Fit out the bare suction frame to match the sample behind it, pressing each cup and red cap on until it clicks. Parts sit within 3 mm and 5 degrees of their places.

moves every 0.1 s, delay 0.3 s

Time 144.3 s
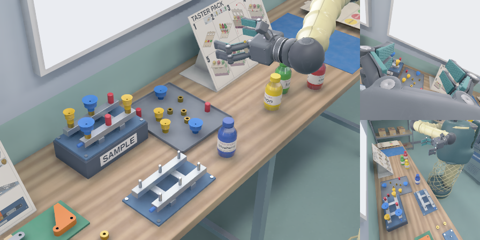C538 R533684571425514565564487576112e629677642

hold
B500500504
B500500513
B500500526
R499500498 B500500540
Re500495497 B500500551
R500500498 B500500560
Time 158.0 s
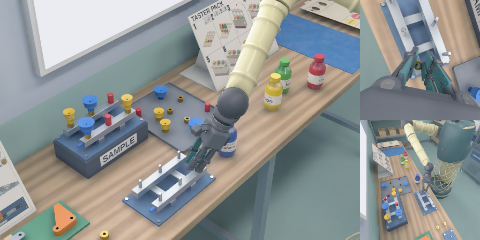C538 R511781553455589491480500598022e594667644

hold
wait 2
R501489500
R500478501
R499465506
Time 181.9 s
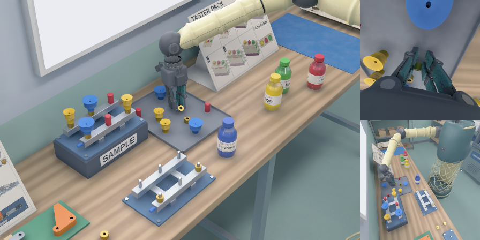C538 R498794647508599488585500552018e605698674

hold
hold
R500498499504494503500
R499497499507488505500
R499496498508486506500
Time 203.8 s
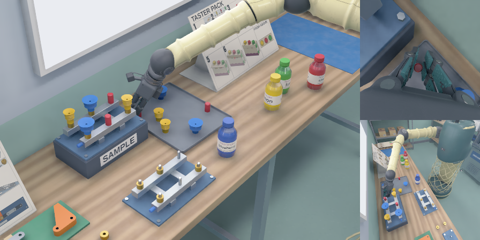C538 R461790636454588512524500597018e595695659

R535482461500494499500
R536487458500493499500
R536490457500492499500
R534491454500491499500
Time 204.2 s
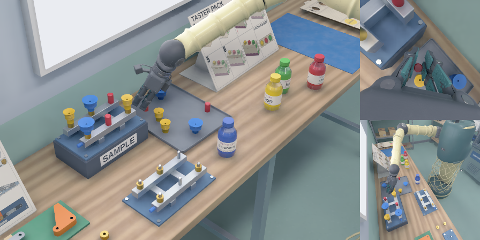C538 R470777626453588510520500598018e600682663

R531492453499491499500
R527492450499491499500
R523492448500491499500
R518491446500490499500
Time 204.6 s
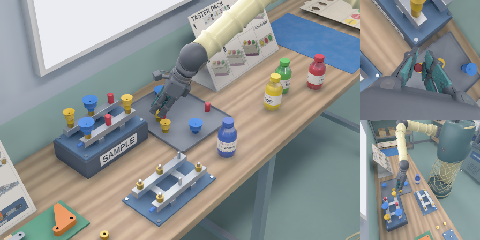C538 R485772608452588505509499600018e604671664

R513491445500491499500
R508492444500491499500
R504492443500491500500
R502493444500492500500
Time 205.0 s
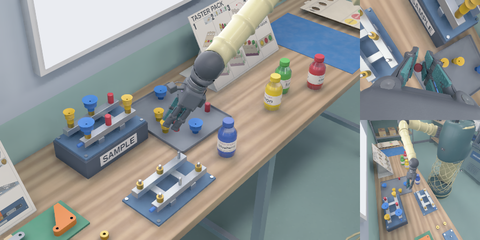C538 R495768585453588498496500600018e603666659

R500494444499493500500
R499497446499494500500
R500501450500496500500
R500509463500498501500
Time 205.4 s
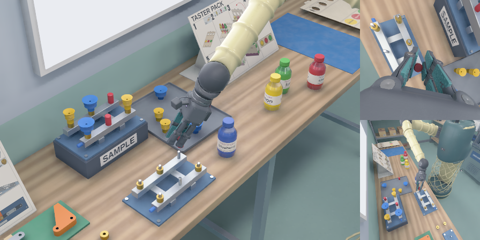C538 R497764561454588493483499599018e597664647

R500515477
R500515490
R500511498
R500506500
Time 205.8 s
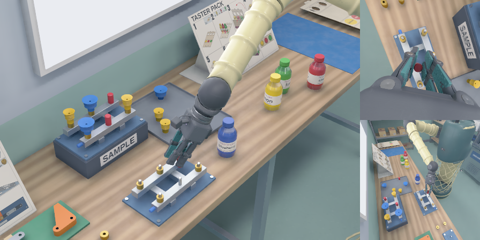C538 R497765540455589490477499597018e590665633

hold
hold
hold
R500502500
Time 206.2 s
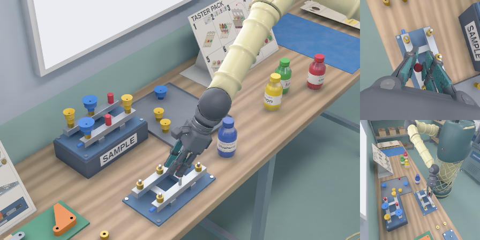C538 R497770537454588489477500597018e588668631

R501504500
R501506500
R500507500
R500510500
R500512500
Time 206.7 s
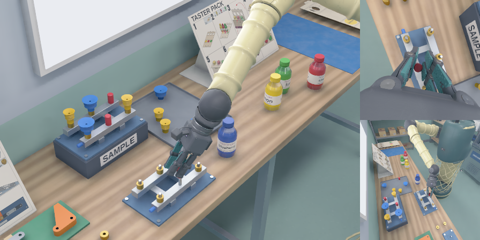C538 R497771537454588489477500597018e588669631

R500513500
R500512500
R500510500
R500508500
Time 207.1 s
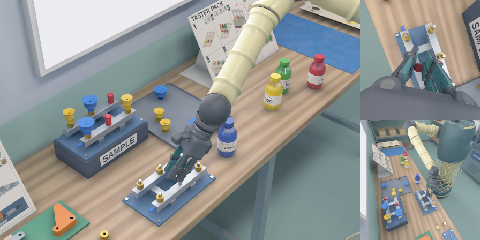C538 R497775537454588489477500597018e587671630

R501506500
R500508500
hold
hold
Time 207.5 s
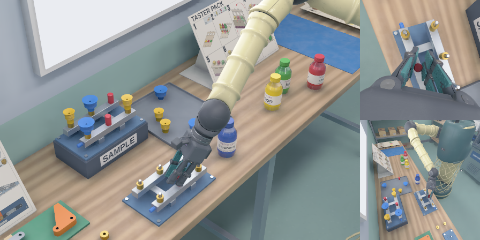C538 R497779537454588489477500597018e586673630

R500503500
R500498500
R500497500
hold
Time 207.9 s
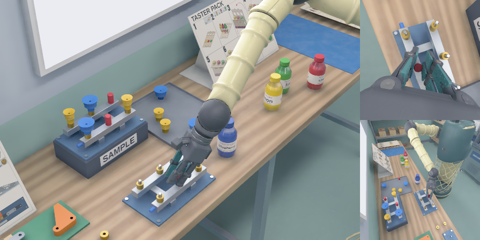C538 R497779537454588489477500597018e586673630

hold
R500498500500500500515
R500500500
hold
hold
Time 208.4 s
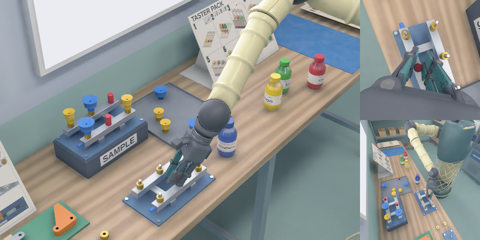C538 R497779537454588489477500597018e586673630

hold
hold
hold
hold
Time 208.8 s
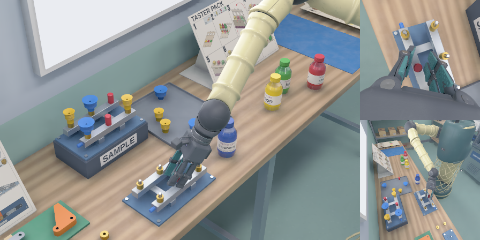C538 R497779537454588489477500597034e586673630

R500489500
R501477501
R502465507
R504460515500500499497
R506467531
R510482544
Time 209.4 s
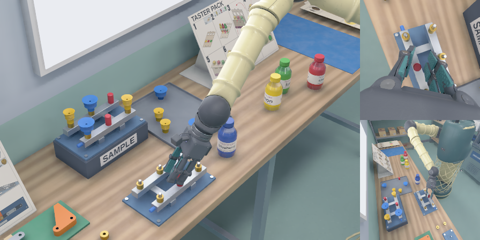C538 R497774537454588489477500597034e587671631

R511494551
R512501552
R512505552501499499500
R512507551
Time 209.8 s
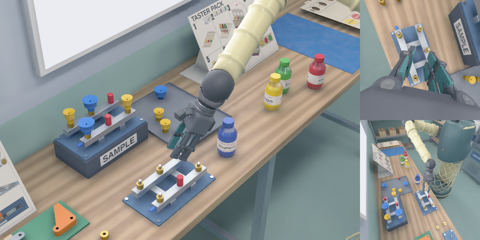C538 R500761550454588489477500597031e595663642

R512508551
R512508551500500499500
R512507551
R512508552
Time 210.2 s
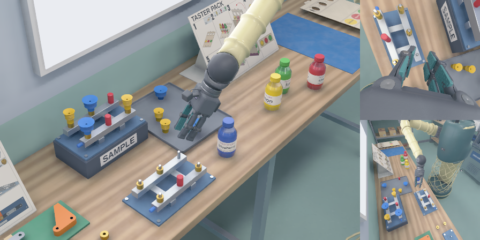C538 R505763572455589489476500597031e605662660

R512508551
R512508551500500499500
R512508550
R512508551500499499500
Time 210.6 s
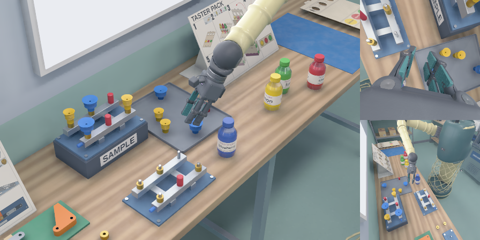C538 R510766595455589489476500597031e616664675

R512509550
R511510550
R510512546e526514523
R509514541e522515519
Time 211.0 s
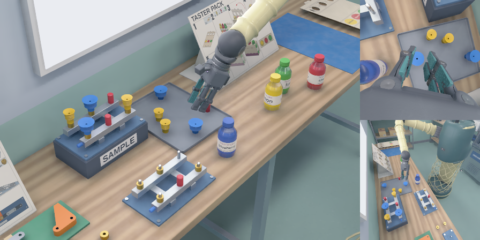C538 R516770618456589488475500597031e629668688

R507518530e514513513
R504520518e506511507
R502516507e501508503
R500510501
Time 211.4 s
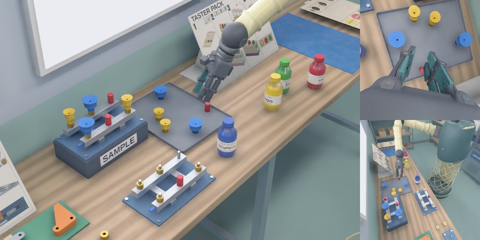C538 R520775638456589488475500597031e641674699

R500505499
hold
hold
hold
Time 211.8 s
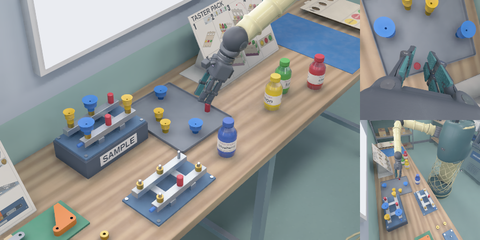C538 R521782643457589488475500597031e642677700

hold
R501503500
R501508501
R501513501
R500516501
R500515500
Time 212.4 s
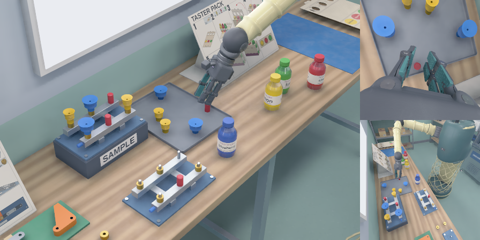C538 R522783643457589489475500597031e642678700

R500511499
R500505499
hold
hold
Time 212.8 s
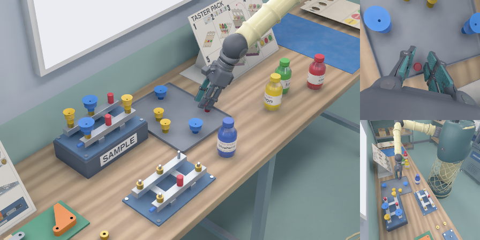C538 R522790644457589489475500597031e640681700

R500499500500500500469
hold
hold
hold
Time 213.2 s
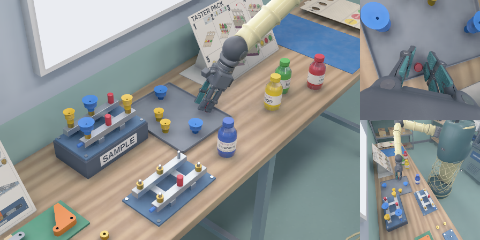C538 R522791644457589489475500597031e640681700

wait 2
R499489498
R498479494
R494472481
R490473466501501499500
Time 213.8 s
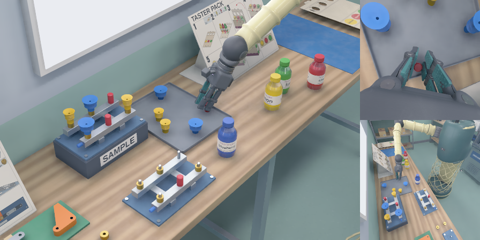C538 R522791644457589488475500597019e640681700

R486476456
R484481451500502500500
R483484451
R483486451500502501500
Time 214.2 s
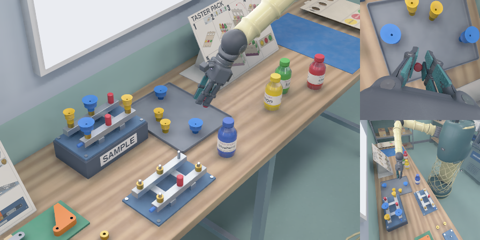C538 R519780636457589489475500597019e637675697

R483487450e470492470
R484487450500502500500e471494470
R484487450
R483487450500502500500
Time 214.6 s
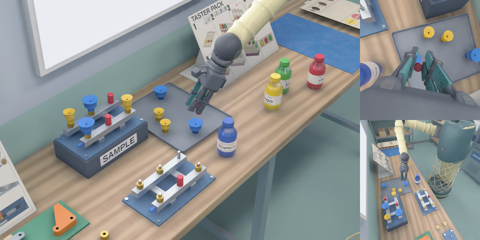C538 R512773615456589490478500598019e624669685

R483489450500502500500
R484489450500502501500
R485492453
R486497456
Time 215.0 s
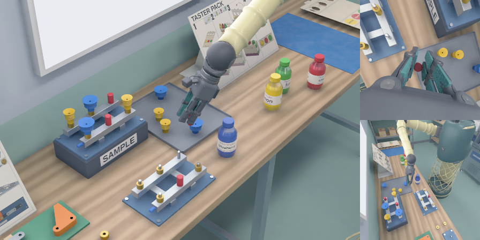C538 R504767593457590492481500598019e611666670

R489506468500501500500
R494514480
R497515492
R499510498
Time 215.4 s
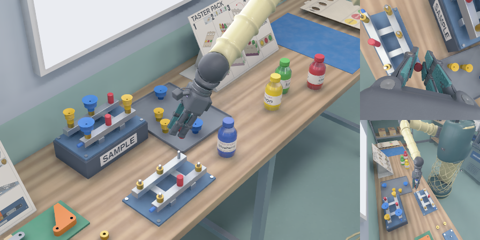C538 R498764572456589492483500598019e601664655

R500504500
hold
hold
hold
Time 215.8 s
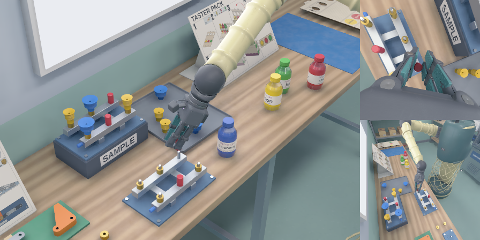C538 R496770567456590493484500599019e597668650

R501502500
R501505500
R500507500
R500507500
R500510500
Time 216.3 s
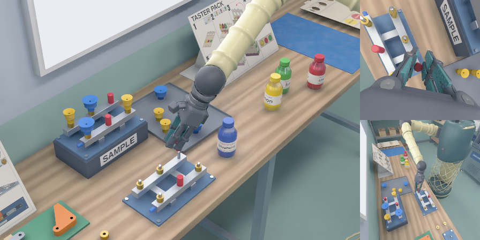C538 R496770567456590493483500599019e596668650

R500512500
R500513500
R500512500
R501510500
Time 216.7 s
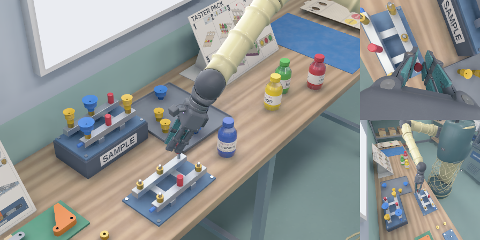C538 R496774567456590493483500599019e596670649

R500507500
R500507500
R500508500
R500509500
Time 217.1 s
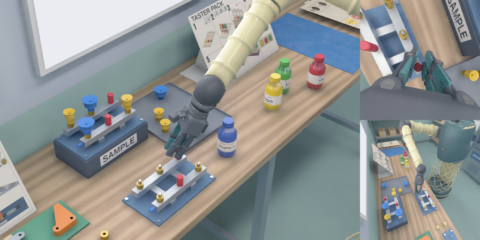C538 R496779567456589493484500599019e594672649

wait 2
R500503500
R500498500
R501497500
hold
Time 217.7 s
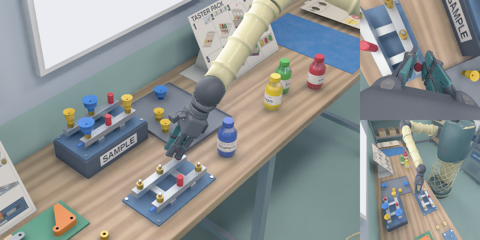C538 R496779567456589493483500599019e594673649

hold
R500498500500500500515
R500500500
hold
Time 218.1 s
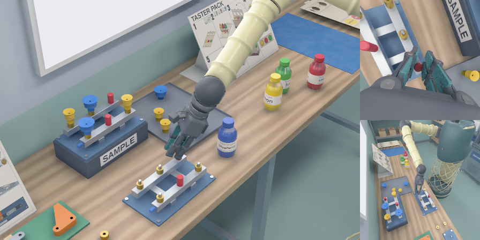C538 R496779567456589493483500599019e594672649

hold
hold
hold
hold
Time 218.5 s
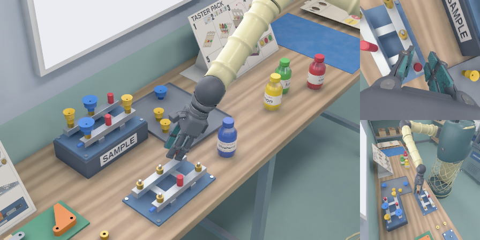C538 R496779567456589493484500599034e594673649

hold
R501490500
R501478501
R505468508500501500500
R511467518500503500533
R518480531500505500500
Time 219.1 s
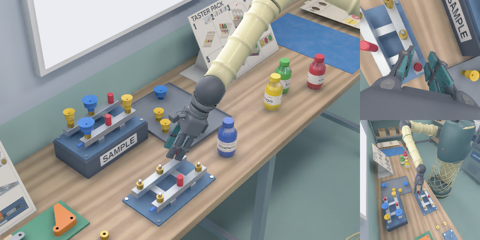C538 R496778567456589493484500599034e595672649

R523496541500506500500
R522506547500507500500
R519508549500507500500
R513509550500506500500
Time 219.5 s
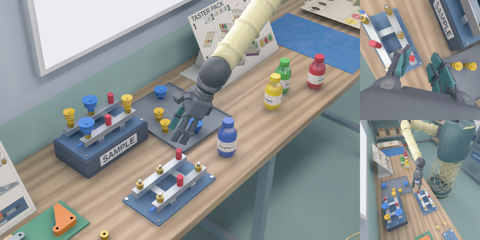C538 R501766574455589494488500599060e602663656

R508509549500506501500
R505512547500506500500
R502515540500505500500
R501519528
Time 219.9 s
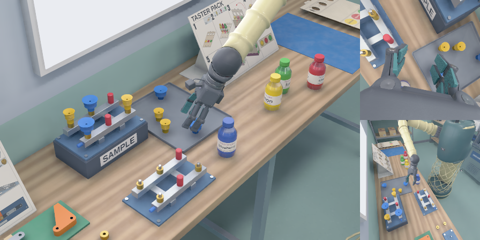C538 R509769595454589499497500600067e612662669

R501522514
R500517505501500500500
R500511501
hold
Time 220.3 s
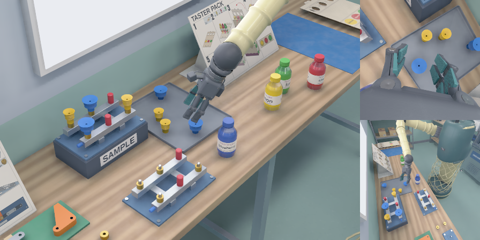C538 R510775613454589501504501600067e618666678

hold
hold
R500500499
hold
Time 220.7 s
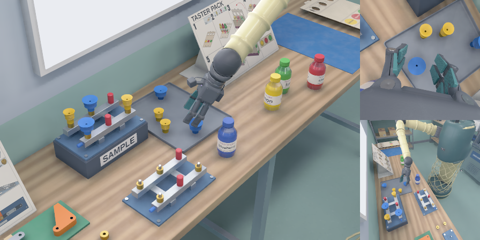C538 R510781614454589502504500600067e617668678

hold
hold
R500504500500500500494
R501508499
R501514499
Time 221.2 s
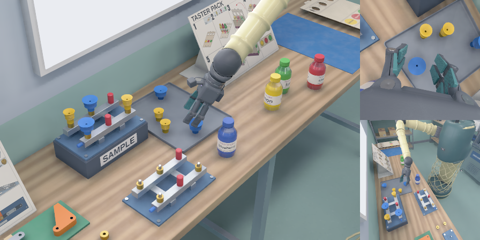C538 R510781614454589502504500600067e617668678

R500516500
R499514500
R500511500
hold
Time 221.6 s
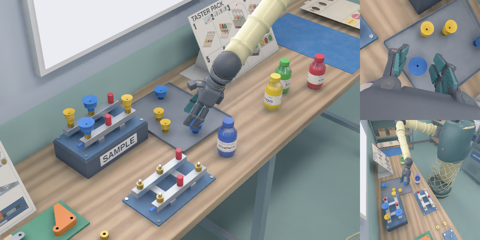C538 R510784614454589502504500600061e616670678

R500501500
hold
R500500499500500500480
hold
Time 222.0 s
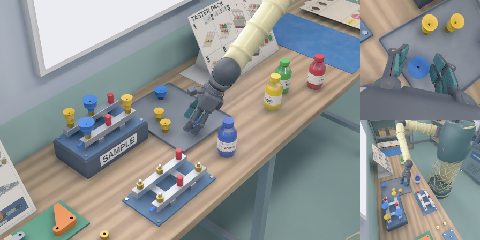C538 R510789614454589502504500600061e615673678

hold
R500500500
hold
hold
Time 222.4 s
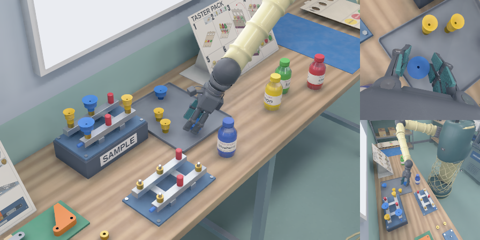C538 R510789614454589502504500600047e615673678

hold
R500492500e503498502
R499483497e504493501
R494475487500499500500
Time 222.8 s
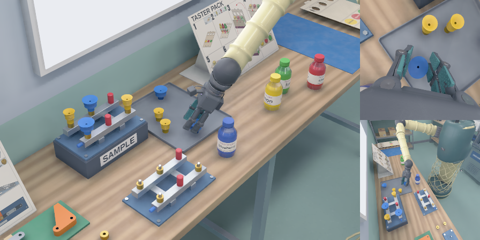C538 R510789614454589502504500600043e615673678

R490474477
R489479476500498500500
R491486479500498500500
R496494489
